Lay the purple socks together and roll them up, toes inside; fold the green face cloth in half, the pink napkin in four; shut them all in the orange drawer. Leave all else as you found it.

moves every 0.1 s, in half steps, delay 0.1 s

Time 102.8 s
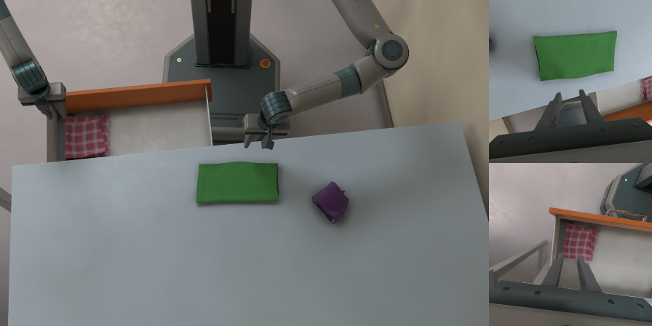C570 R357894434500600499599500513034e323796506 L516885406483598499402483493044e603813445

R651476421503450500503 L515506454509448494500
R655492415503446500500 L518508451509444494500
R659498413503444500500 L518506451509442494500
R659502413501444498500 L516506452508442493500
R661502411501444498500 L518504451508442493500
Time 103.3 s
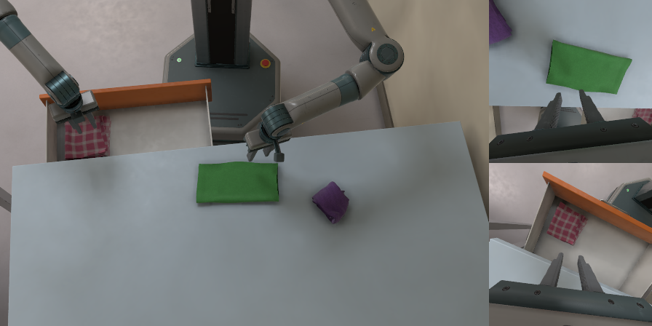C570 R386888419499600501590500544037e334795481 L518887397486599500409487460044e599814443

R661502411500444497500e617508366 L516504449508442493500
R661502411498444499503 L517506448508442493500
R659502410498444499500 L516506449506444492500
R659502410498444499500 L518506451506444492500e462496481
R659502410501444498500 L516506449506444492500
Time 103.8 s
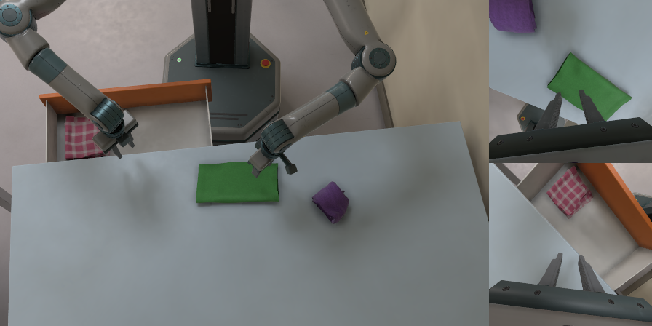C570 R417889400500600502567499575040e357797454 L521888387491600502432495427044e593814440

R659502410501444498500 L516506449504442491500
R659502410500444497500 L516506449503442492500
R659502410498444499504 L516506449503442492500
R658502411498444499500 L516504449503442492500
R657502413498446499503 L515506451502444491500
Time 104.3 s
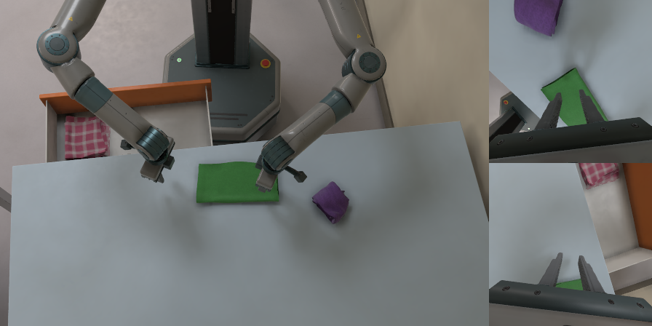C570 R448890382500600504534497594041e388801436 L524890376495600503465501406044e586813436

R641502421498450499500 L514504455502448491500
R622502432498458499500 L513504462500456493500
R588500451497468498500 L508500473499466494500
R556500470497480498500 L505500484499478494500
R525498484 L500498493500488497500
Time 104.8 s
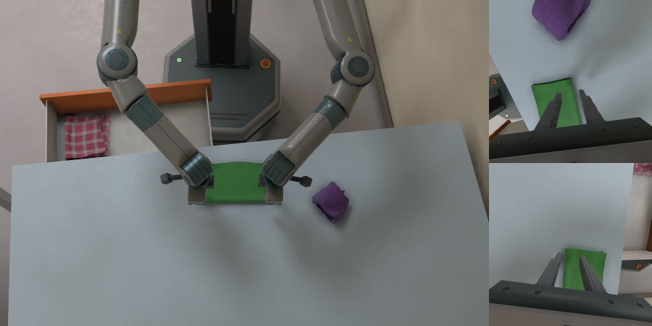C570 R475891366499600505502495600044e424805430 L527891367499600504498504400044e578814434

R508498493
hold
hold
hold
hold
hold
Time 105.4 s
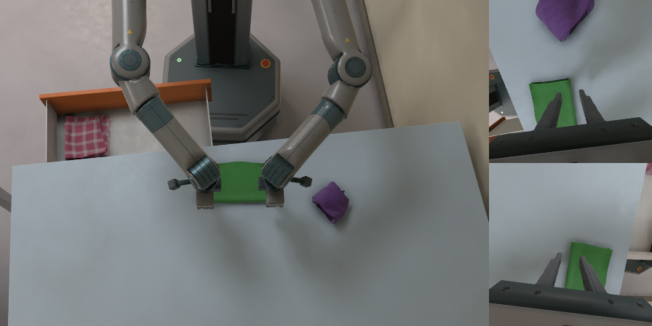C570 R479891364500600503497497600044e430806430 L528891366500600504504504400044e577814433

R496496505
R494496505 L500496503
hold
hold
hold
hold
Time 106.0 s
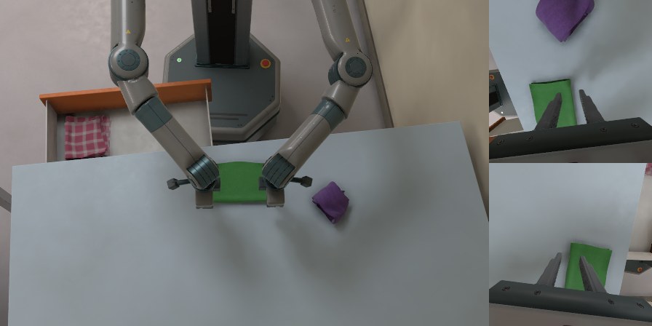C570 R478891364500600503497497600044e429806430 L528891366500600504503504400044e577814433

R498526506500498500500 L498526503
R498552506 L496552505e480524500
R497568508502498501500 L495568506
R498564506 L495564506
R498552506 L495550504
R501540506 L496540505
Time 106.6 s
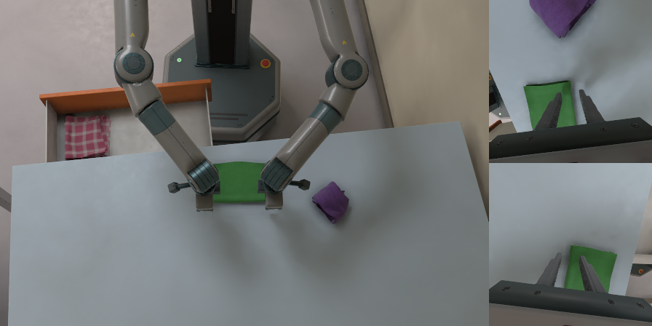C570 R478900364500600504496496600044e432811431 L527900366500600504504504400044e575817433

R498524506 L496526505
L499512504498500499500
hold
hold
hold
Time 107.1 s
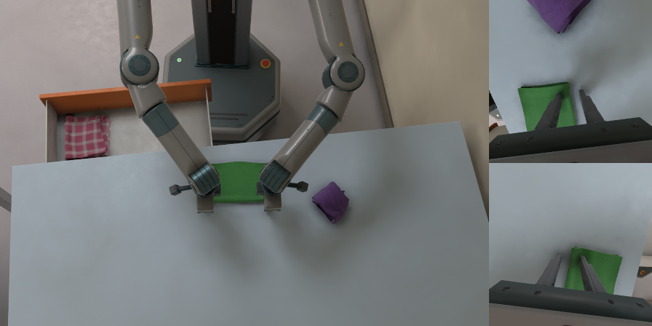C570 R478905365499600504496496600044e434814432 L527905366500600503503503400044e574820434

R498504509 L500504507
R498504513498500499490 L499504512500500500490
R498504516 L499504514
R498504519500500500479 L499504517500500500479
R497504518500500500500 L499504517
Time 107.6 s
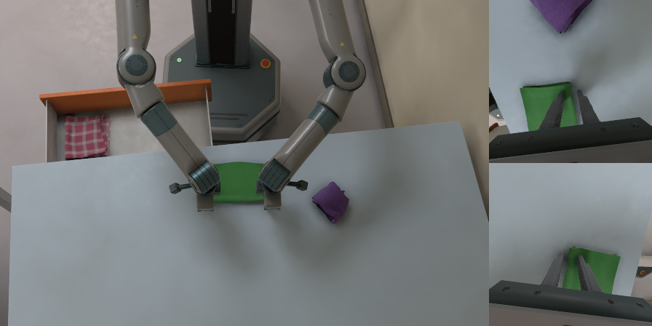C570 R478905366500600504496496600024e432814432 L527905368500600504503504400023e574820434

R498504519500500500490 L499504517500500500490
R497504520500500500490 L500504520
R497506520500500500493 L498506519500500500493
R496506515500500500493 L501504516500500500493
R497506510 L500506510500498500500
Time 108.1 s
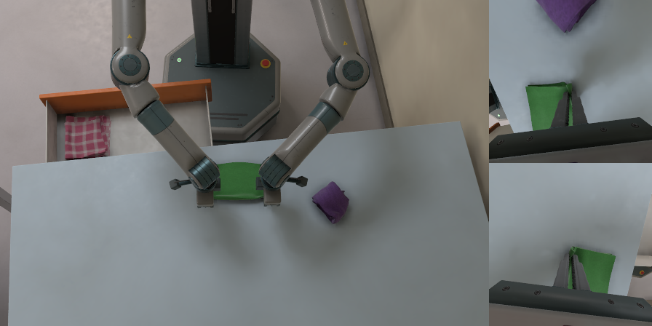C570 R478905369500600503496497600008e428813431 L527905370500600503503503400007e577821435

hold
R497502508 L501502508501500498500
R497484518 L501484516
R497460528 L499460527
R495432539 L499434537
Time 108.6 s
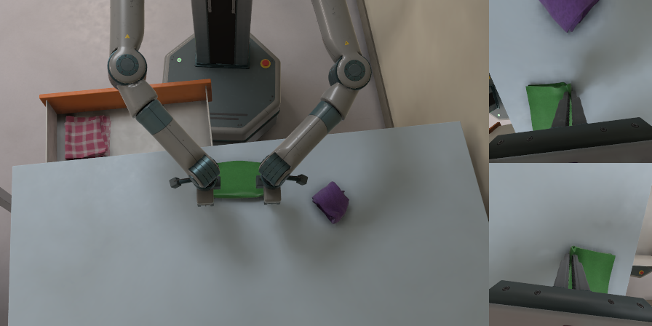C570 R478904370500600503496497600007e427813431 L527904372500600503504503400006e578820435

R495410546 L498412546500500500490e542458504
R495398549 L498400549e542450504
R496396552 L498396552
R497398550501500498500e456434499 L497396550
R496400548 L498400549
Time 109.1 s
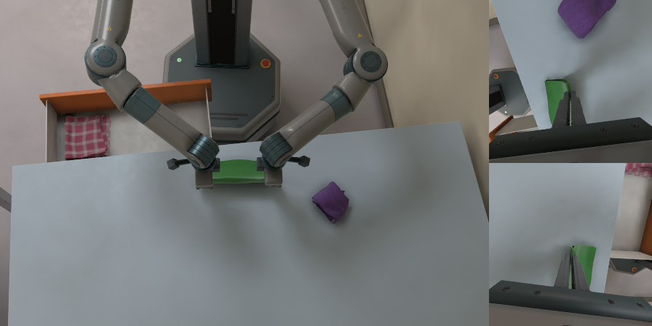C570 R478887379500600503496497600006e415803430 L527887380500600503504503400005e587813437

R496412542 L497412543
R498428536 L498430536
R496454525 L499454524
hold
hold
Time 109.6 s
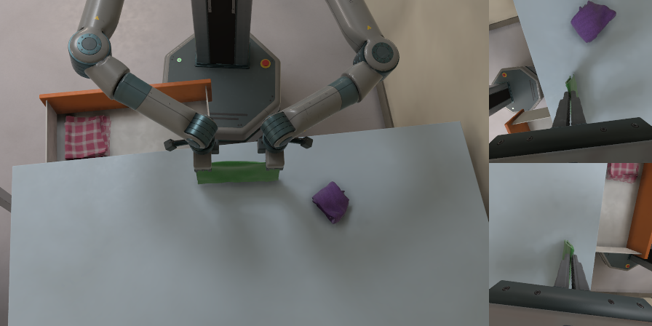C570 R477873385500600503496497600006e407792431 L526872387500600503504503400005e593806438

R498496503
hold
hold
hold
hold
